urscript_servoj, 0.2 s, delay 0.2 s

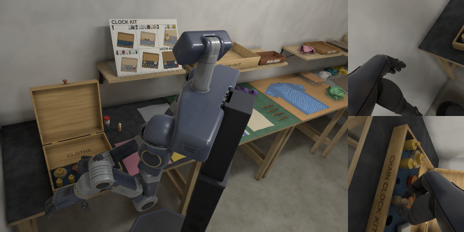R joints -45 38 -30 61 -25 -94 32, 422 121 56, 10 -57 -81, 92 36 -14, 7, tips 16 31 124, 16 61 126, 7 45 63, -10 43 56, -22 42 51. L joints 2 9 50 136 11 -108 -22, 309 382 194, 0 -1 -100, -91 -42 0, 96, tips 15 12 123, 21 -106 124, 4 -106 125, -13 -107 122, -28 -104 102. Torso joints 614. Base. Camera -90 742 996, 21 -78 -59, -92 -36 15
servoj([-0.7801, 0.6619, -0.5293, 1.0587, -0.4326, -1.6433, 0.5551]) # right
rq_move(237) # right
set_thumb([0.016, 0.031, 0.124]) # right
set_index([0.016, 0.061, 0.126]) # right
set_middle([0.007, 0.045, 0.063]) # right
set_ring([-0.010, 0.043, 0.056]) # right
set_little([-0.022, 0.042, 0.051]) # right
servoj([0.0288, 0.1510, 0.8789, 2.3724, 0.1931, -1.8842, -0.3835]) # left
rq_move(0) # left
set_thumb([0.015, 0.012, 0.123]) # left
set_index([0.021, -0.106, 0.124]) # left
set_middle([0.004, -0.106, 0.125]) # left
set_ring([-0.013, -0.107, 0.122]) # left
set_little([-0.028, -0.104, 0.102]) # left
set_torso([0.614])
set_base([0.000, 0.000, 0.0000])

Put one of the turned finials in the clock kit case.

servoj([-0.7809, 0.6633, -0.5291, 1.0579, -0.4320, -1.6439, 0.5551]) # right
rq_move(203) # right
set_thumb([0.016, 0.023, 0.124]) # right
set_index([0.015, 0.071, 0.125]) # right
set_middle([0.007, 0.043, 0.069]) # right
set_ring([-0.010, 0.039, 0.060]) # right
set_little([-0.021, 0.039, 0.054]) # right
set_base([0.000, 0.000, -0.0001])
